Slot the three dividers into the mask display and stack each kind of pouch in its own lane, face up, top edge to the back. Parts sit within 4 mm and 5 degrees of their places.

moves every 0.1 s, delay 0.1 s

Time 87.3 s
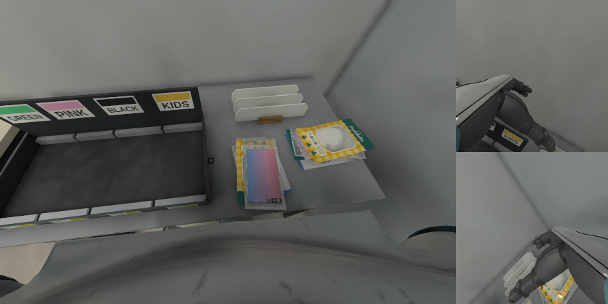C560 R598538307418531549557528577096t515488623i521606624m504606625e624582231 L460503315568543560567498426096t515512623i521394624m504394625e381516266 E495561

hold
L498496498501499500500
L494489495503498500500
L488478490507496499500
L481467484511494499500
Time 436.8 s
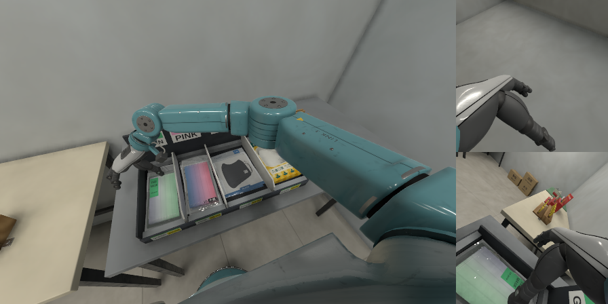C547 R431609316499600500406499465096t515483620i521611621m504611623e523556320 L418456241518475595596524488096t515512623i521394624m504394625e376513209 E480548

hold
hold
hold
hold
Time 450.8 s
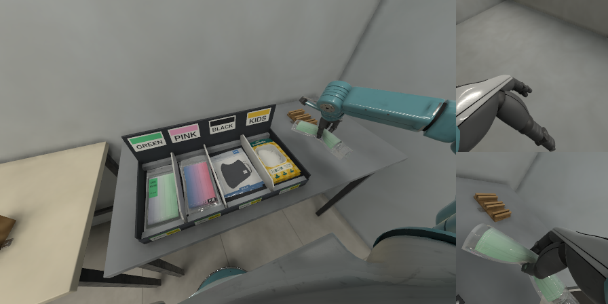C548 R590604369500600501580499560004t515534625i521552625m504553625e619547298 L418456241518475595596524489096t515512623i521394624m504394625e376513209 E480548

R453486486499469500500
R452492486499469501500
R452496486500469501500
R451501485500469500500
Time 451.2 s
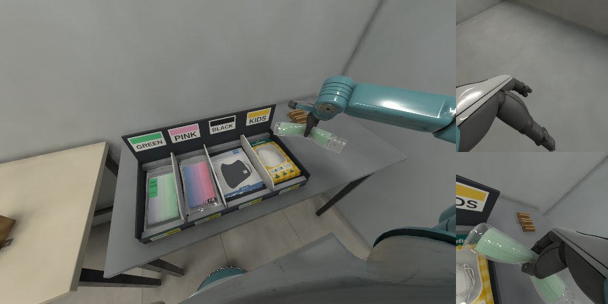C548 R572599363500600501549499587004t515534625i521552625m504553625e619547297 L418456241518475595596524489096t515512623i521394624m504394625e376513209 E480548

R449503484499469500500e494500509
R448502484499469501500e492498511
R446501484500468501500
R445501483500468501500
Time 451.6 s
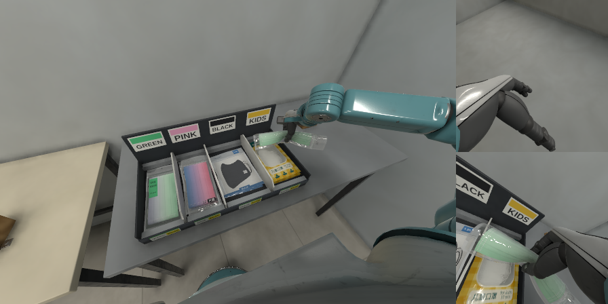C548 R548599355500600501498499600004t515534625i521552625m504553625e615547302 L418456241518475595596524489096t515512623i521394624m504394625e376513209 E480548

R444500483499469501500
R442500482499470500500
R441500482500470500500e471501526
R441500482500470501500e469500525
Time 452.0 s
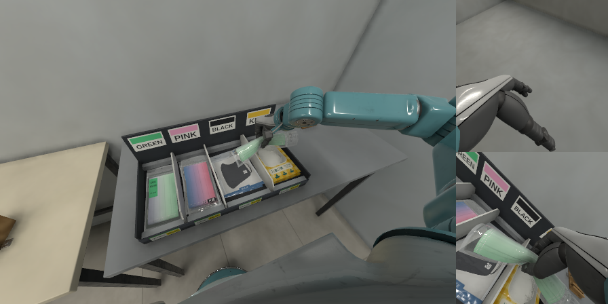C548 R523600347501600500453500588004t515534625i521552625m504553625e605548312 L418456241517475595596524489096t515512623i521394624m504394625e376513209 E480548

R441500482500470501500e464499525
R441500481500470500500e462502524
R441500481500471500500e458503522
R441500481500471501500e453500520
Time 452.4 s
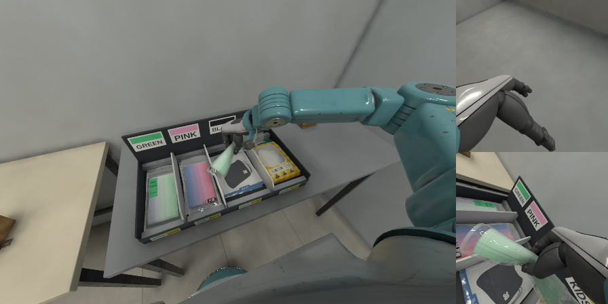C548 R500600340501600500422500563004t515534625i521552625m504553625e592548320 L418456241517475595596524489096t515512623i521394624m504394625e376513209 E480548

R441500482500471501500
R441500482500472500500
R440499481500472500500
R441499481500472501500
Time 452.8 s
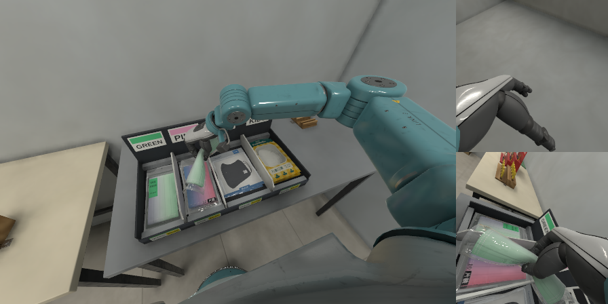C548 R471600330501600500402501520004t515534625i521552625m504553625e564549329 L418456241517476595596524489096t515512623i521394624m504394625e376513209 E480548

R442500482500472501500
R444502483500473501500
R449506484500476500500
R462517488501482500500
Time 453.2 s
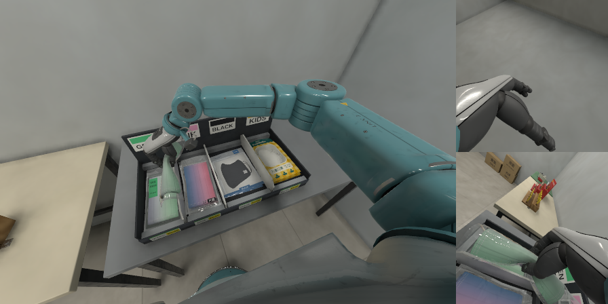C548 R449600323500600500401500484004t515534625i521552625m504553625e544551328 L418456241517475595596524489096t515512623i521394624m504394625e376513209 E480548

R476528492501488501500e471514489
R489536497500494501500
R497539500
R500537501
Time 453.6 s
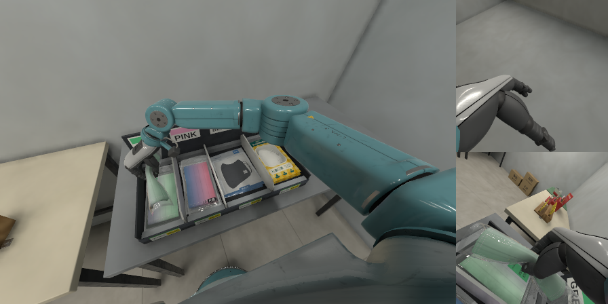C548 R438611319500600499407500464004t515534625i521552625m504553625e530558322 L418456241517475595596524489096t515512623i521394624m504394625e376513209 E480548

R501532500
R501526500
R500521500
R500514501
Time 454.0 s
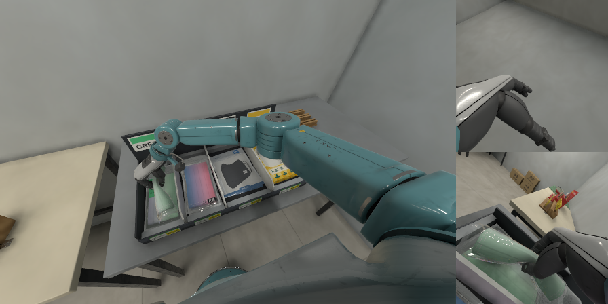C548 R438625319500600500407500464004t515534625i521552625m504553626e529566320 L418456241518475595596524489096t515512623i521394624m504394625e376513209 E480548

R500508500
R500504500
hold
hold
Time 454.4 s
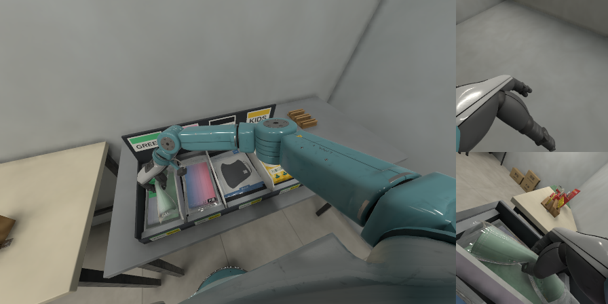C548 R438629319500600500406500465004t515534625i521552625m504553626e528569319 L418456241518475595596524489096t515512623i521394624m504394625e376513209 E480548

hold
Ri500499500
Rt500495500i501508502m500508501
Rt500482501i501524502m500524502
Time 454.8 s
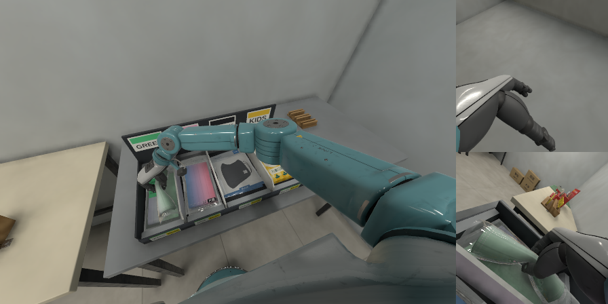C548 R438629319500600500406500465004t515534625i521552626m504553626e528569319 L418456241518475595596524489096t515512623i521394624m504394625e376513209 E480548

Rt500474500i500534500m500533500
Rt500476499i499524499m500525499
Rt500482498i499515498m500514498
Rt500493499
